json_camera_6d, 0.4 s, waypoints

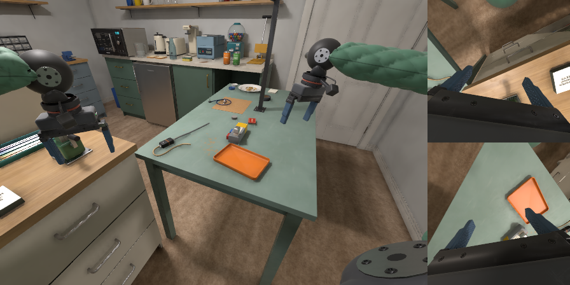R 295 -86 633, -14 82 55, -89 14 -44, 110. L -347 29 481, 0 83 56, -90 24 -35, 110. Camera 484, 0 -83 -56
{"right": {"position": [0.295, -0.086, 0.633], "rotation": [0.438, 0.551, -0.710, -0.887, 0.140, -0.440], "gripper": 0.110}, "left": {"position": [-0.347, 0.029, 0.481], "rotation": [0.426, 0.508, -0.749, -0.905, 0.238, -0.353], "gripper": 0.110}}

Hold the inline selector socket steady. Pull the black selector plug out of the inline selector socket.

{"right": {"position": [0.277, -0.070, 0.660], "rotation": [0.510, 0.558, -0.654, -0.832, 0.128, -0.539], "gripper": 0.110}, "left": {"position": [-0.347, 0.029, 0.482], "rotation": [0.426, 0.509, -0.748, -0.905, 0.239, -0.353], "gripper": 0.110}}
